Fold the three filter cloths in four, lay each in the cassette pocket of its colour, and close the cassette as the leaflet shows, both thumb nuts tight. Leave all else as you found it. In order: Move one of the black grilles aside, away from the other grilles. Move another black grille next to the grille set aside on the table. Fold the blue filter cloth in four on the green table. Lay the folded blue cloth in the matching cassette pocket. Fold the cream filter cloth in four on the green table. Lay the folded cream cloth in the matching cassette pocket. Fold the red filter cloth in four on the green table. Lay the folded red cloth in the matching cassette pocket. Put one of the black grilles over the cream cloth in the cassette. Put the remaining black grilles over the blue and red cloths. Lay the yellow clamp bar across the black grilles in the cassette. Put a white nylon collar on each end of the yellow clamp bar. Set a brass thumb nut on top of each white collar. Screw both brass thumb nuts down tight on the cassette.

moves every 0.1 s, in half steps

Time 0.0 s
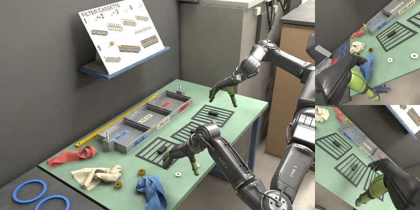C529 R570676574501600500414501551096t515488623i521606624m504606625r487607622l472604602e629635628 L516695485499600500585501448096t515512623i521394624m504394625r487393622l472396602e577679417

R502498502 L502498500
R494482506502500504500
R479456515505498510500 L502496502
R469438520507498516500
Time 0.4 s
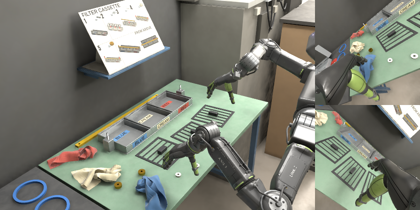C529 R566670576496600503414495550096t515488623i521606624m504606625r487607622l472604602e630633628 L516695485499600501585501448096t515512623i521394624m504394625r487393622l472396602e577679417

R467434522509498515500
R469436522509498515500
R469436522507498516500
R468436524507498516500
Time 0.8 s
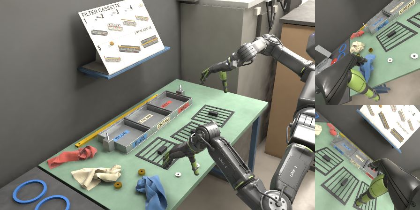C529 R558657581485599508414483549096t515488623i521606624m504606625r487607622l472604602e631627627 L516695485499600500585501448096t515512623i521394624m504394625r487393622l472396602e577679417

R468436524509498517500
R469436522509498517500
R469436522507498516500
R467438522507498516500
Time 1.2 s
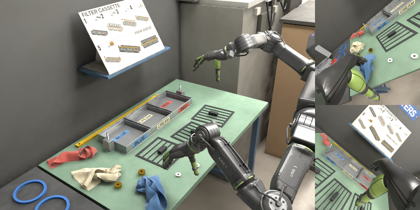C529 R551645585475596514416472546096t515488623i521606624m504606625r487607622l472604602e632623626 L516695485499600500585501448096t515512623i521394624m504394625r487393622l472396602e577679417

R467438522509498517500
R479454517507500512500
R493478509502500506500
hold
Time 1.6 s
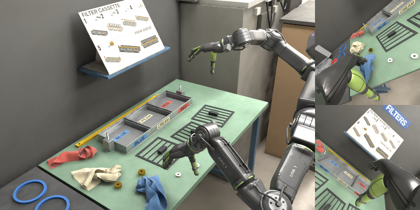C529 R545635589467593518418463544096t515488623i521606624m504606625r487607622l472604602e633620625 L516695485499600500585501448096t515512623i521394624m504394625r487393622l472396602e577679417

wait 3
R504498500
R506496502
hold
hold
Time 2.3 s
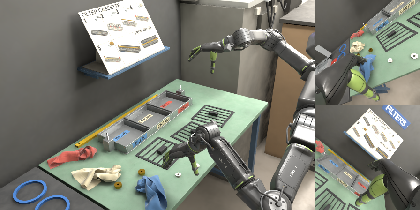C529 R546635589467593518418462544096t515488623i521606624m504606625r487607622l472604602e633620625 L516695485499600500585501448096t515512623i521394624m504394625r487393622l472396602e577679417

R500494502502500502500
R485474513507500512500
R468452524512498523500
R460442531514498529500
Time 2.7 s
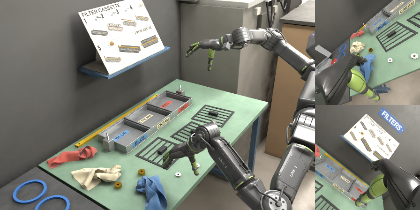C529 R541630592459589522422454541096t515488623i521606624m504606625r487607622l472604602e633619625 L516695485499600500585501448096t515512623i521394624m504394625r487393622l472396602e577679417

R458440533514498531500
R458442533516498531500
R458442533516500531500
R458442531514498531500
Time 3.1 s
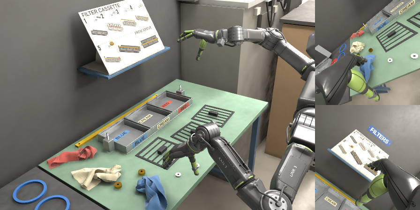C529 R531617599440574531434433534096t515488623i521606624m504606625r487607622l472604602e633619624 L516695485499600500585501448096t515512623i521394624m504394625r487393622l472396602e577679417

R458442531514498531500
R458444533516498531500
R460448531514498529500
R477468520509498519500
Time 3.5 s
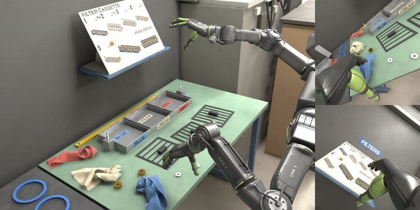C529 R520604606426556537450417525096t515488623i521606624m504606625r487607622l472604602e631620623 L516695485499600500585501448096t515512623i521394624m504394625r487393622l472396602e577679417

R494488506
R504496502500500502500
hold
hold
Rr500499500
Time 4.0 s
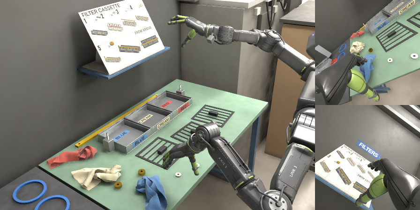C529 R519603607424553537452415523096t515488623i521606624m504606625r487607622l472604602e631621623 L516695485499600500585501448096t515512623i521394624m504394625r487393622l472396602e577679417

Ri501500500m501500500r500480501l501492504
Ri502500500m502500500r501448487l503463506
Ri502500500r502437457l507439486
Rr502458447l506446460
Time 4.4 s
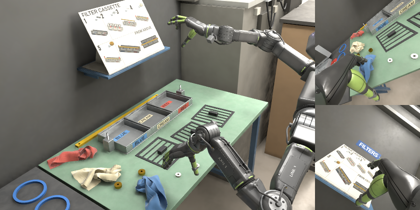C529 R519603607424553537452415523096t515488623i523605624m506606625r488554607l474565607e631621623 L516695485500600500585501448096t515512623i521394624m504394625r487393622l472396602e577679417

Rr502486460l505473456
Rr501499487l501496474
Rr500500498l500500491
R506502502500498498500t500501500i500498501r500500497l500501494
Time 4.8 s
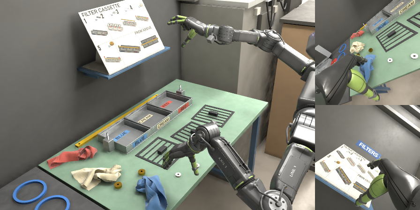C529 R519603607424553537452415523096t515488623i523606624m506606625r490540570l479539564e631621623 L516695485499600500585501448096t515512623i521394624m504394625r487393622l472396602e577679417

R523524509499490492500t500506502i500495502m500497501
R541548517499480484500t500504501i501496501m500495500
R552558525497476478500t500512503i500492502m500493501r500500498
R552560523496474476500t500503500i500498499m500497499r499500500
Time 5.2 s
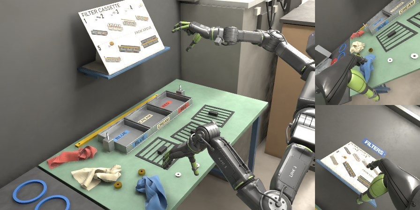C529 R526612609426561528441421518092t515494625i524600626m506602626r490540566l479539559e639624632 L516695485500600501585501448096t515512623i521394624m504394625r487393622l472396602e577679417

R549560519497474478500t500505501i500499500m500499500r499500500
R549562519497474478500t500513501i500496501m500494500r500500498l500500498
R549562521498474476500t500502500i500498500m500497500r501500500l501500500
R547562521498474476500t500512501i500493501m500492500r501500498l501500498
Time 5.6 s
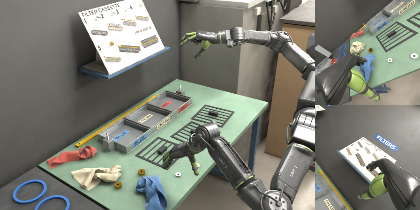C529 R536627613434574513426433506076t515505626i523595627m506596626r490540564l479539558e652628640 L516695485500600501585501448096t515512623i521394624m504394625r487393622l472396602e577679417

R547560521497474478500t500495499i500500499m500498500r500500502l500500501
R549562521497474478500t500497499i500499499m500496500
R549562521496474476500t500495498
R545560519497474478500i500498500m500496500
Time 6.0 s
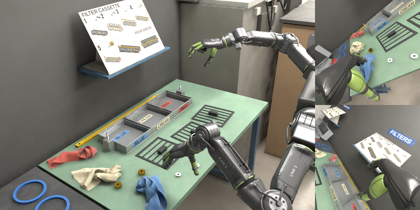C529 R547641616446584499416446492076t515502625i523593626m506592626r490540566l478539559e663633645 L516695485500600501585501448096t515512623i521394624m504394625r487393622l472396602e577679417

R537546516499480482500t500502500i500496500
R527534508499484486500t500504500i500498500e503544510
R520522505499488490500t500516500i500493500m500493499r500500498l501500498e487566509
R512514505t500504500i500499500m500497499r500500499l501500500e488548505
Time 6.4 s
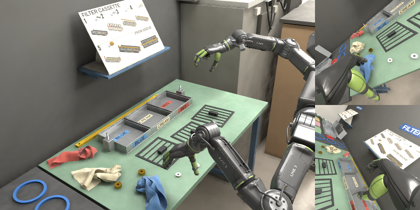C529 R553650618455589492413455482067t515507625i523589626m506588625r490540566l478539559e665642647 L516694485499600500585501448096t515512623i521394624m504394625r487393622l472396602e577679417

Rt500497500m501501500r500500501e498520502
Rr500500501
hold
Rm500501500
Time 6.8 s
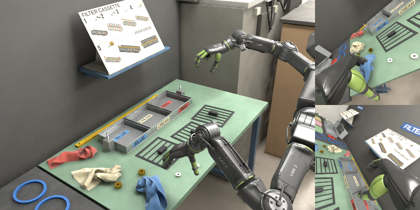C529 R554650619456589492413455482070t515504625i523589626m507589625r490540566l479539559e664645647 L516695485499600500585501448096t515512623i521394624m504394625r487393622l472396602e577679417

hold
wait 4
R502496500
R500496496496500500500
R499496488490500501500
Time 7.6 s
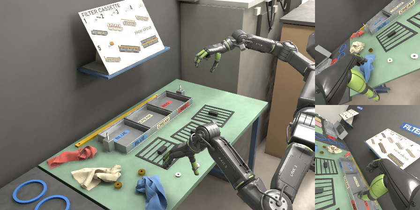C529 R553650618456589490413455482070t515504625i523589626m507589625r490540566l479539559e664645647 L516695485499600500585501448096t515512623i521394624m504394625r487393622l472396602e577679417

R496496476482498501500
R494492466472496502500e494502498
R493488458464496500500e494502498
R493480452458496501500e486504497
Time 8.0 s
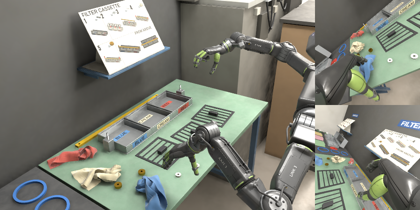C529 R551648609456584469413451491070t515504625i523589626m507589625r490540566l479539559e663646647 L516695485500600500585501448096t515512623i521394624m504394625r487393622l472396602e577679417

R492472446450494501500e484510497
R492464444444494502500e484512497
R492456444438494502500e486510497
R495446448434492500500e486514497
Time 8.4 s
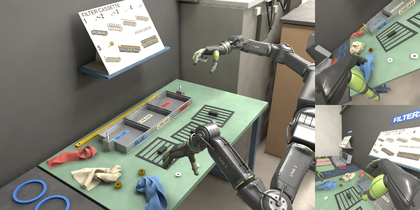C529 R549639596457563435414450509070t515504625i523589626m507589625r490540566l479539559e659647646 L516695485499600500585501448096t515512623i521394624m504394625r487393622l472396602e577679417

R495440454428492499500e482514495 L504498500
R494430464422494497500e482516495
R491428479415496494500e480516493
R487428493411498492500e480516493
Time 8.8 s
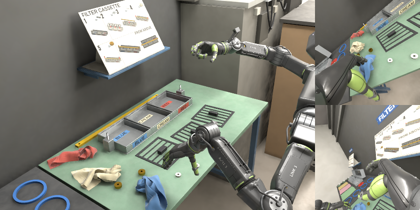C529 R547622588462515409411466532070t515504625i523589626m507589625r490540566l479539559e655650645 L516695485499600500585501448096t515512623i521394624m504394625r487393622l472396602e577679417

R483434509407498488500e480520495
R480440527403500484500
R471456544400500479500
R466474556398502475500
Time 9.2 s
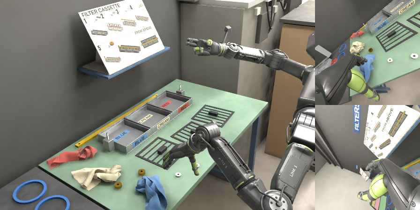C529 R542610594460462416410501543070t515504625i523589626m507589625r490540566l479539559e651654644 L516695485499600500585501448096t515512623i521394624m504394625r487393622l472396602e577679417

R460496565396504471500e481522491
R456522569397506465500e477520489
R454548567399506461500e479522489
R456570561401506458500e477520487
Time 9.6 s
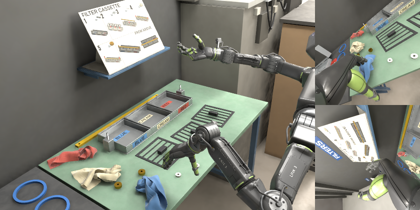C529 R530615612439426472421557520070t515504625i523589626m507589625r490540566l479539559e647659642 L516695485500600500585501448096t515512623i521394624m504394625r487393622l472396602e577679417

R461590549403508456500e479522487
R468608538407510452500e481524487
R480620533408512448500e485522489
R493628541406518446500
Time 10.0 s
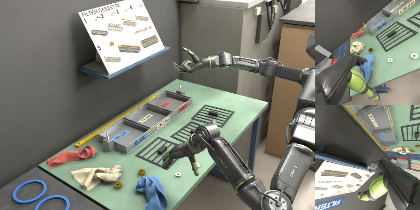C529 R522637622418446518443580481070t515504625i523589626m507589625r490540566l479539559e643664639 L516695485499600500585501448096t515512623i521394624m504394625r487393622l472396602e577679417

R509634549404526444500
R528634558404534444500
R548634559404540442500
R566626552404544442500e504522498
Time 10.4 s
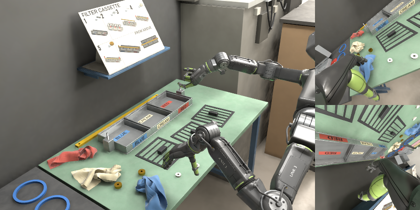C529 R530673636421521558466564431070t515504625i523589626m507589625r490540566l479539559e643667639 L516695485499600500585501448096t515512623i521394624m504394625r487393622l472396602e577679417

R577610537408544444500e506524498
R581594519416542445500e504518498
R582572505424538449500e506514500
R580554495431534452500
